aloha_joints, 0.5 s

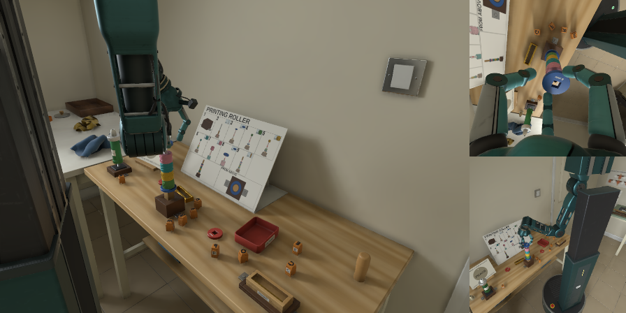R joints -85 12 113 -40 -106 -125, 176 353 1033, 0 0 -100, -97 -23 0, 53, tips 0 -31 152, 32 18 153, -32 18 153. Torso joints 837. Base. Camera 53 -491 1351, 34 85 -41, 93 -37 2
[-1.492, 0.205, 1.969, -0.693, -1.851, -2.188, 0.36, 0.000, -0.031, 0.152, 0.032, 0.018, 0.153, -0.032, 0.018, 0.153, 0.837, 0.000, 0.000, 0.000]

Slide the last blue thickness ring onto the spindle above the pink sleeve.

[-1.491, 0.177, 1.911, -0.680, -1.783, -2.132, 0.26, 0.000, -0.031, 0.151, 0.027, 0.016, 0.151, -0.027, 0.016, 0.151, 0.837, 0.000, 0.000, 0.000]
